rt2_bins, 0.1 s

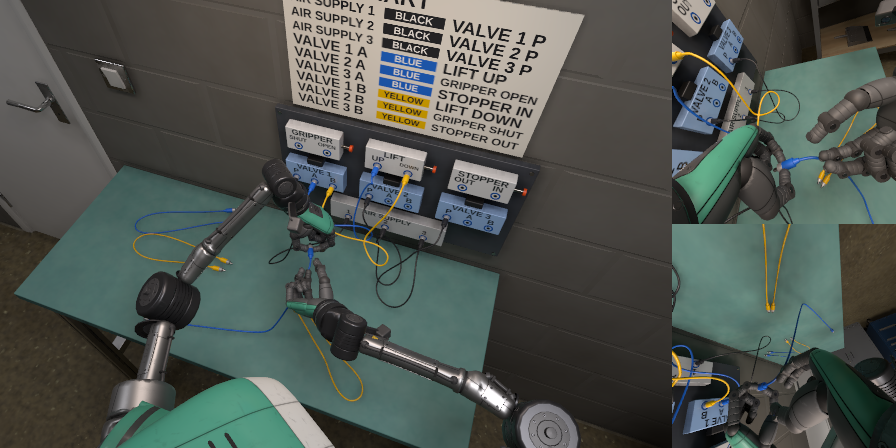R 512 89 250, 89 46 1, -26 52 -81, 28, tips 15 25 124, 23 69 125, 6 68 125, -10 40 66, -22 40 59. L 573 119 217, -26 20 -95, -50 81 31, 1, tips 17 -35 106, 19 -57 107, 6 -45 63, -10 -43 55, -22 -42 50. Base. Camera 50 -138 1104, 56 20 -80, 34 -94 -1

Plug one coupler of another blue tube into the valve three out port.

0 128 128 128 128 128 128 179 128 128 128 128 128 128 128 128 128 128 128 128 128 128 128 129 127 128 128 130 125 255 128 128 128 128 128 128 128 128 128 128 128 128 128 128 128 128 128 128
